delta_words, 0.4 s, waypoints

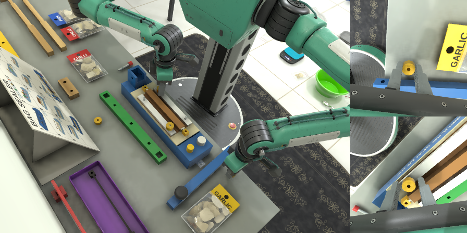R 50 759 680, 0 100 1, 9 1 -100, 36. L 292 818 405, 0 100 1, -79 1 -61, 23. Base. Camera 854, 11 80 59, 99 -13 0

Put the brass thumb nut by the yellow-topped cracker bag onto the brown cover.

R left 1 ccw 55 L left 1 up 5 ccw 49 tipright 1 close 23 B500500500
